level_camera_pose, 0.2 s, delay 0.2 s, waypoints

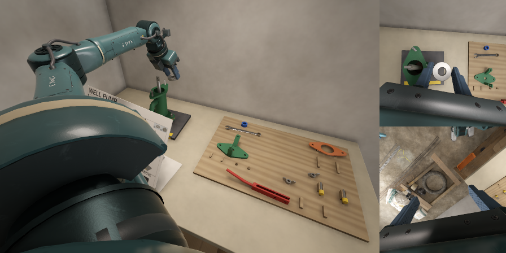R 489 189 -205, 0 100 0, -58 0 81, 110. L -72 330 726, 29 87 40, 82 -1 -57, 41. Base. Head 54 40. Camera 617, 0 64 76, 100 0 0
R622547199500600500442500581110 L482582431529587540582499443041 B500500500 E500500

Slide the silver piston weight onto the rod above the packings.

L465580441528587541583499445035
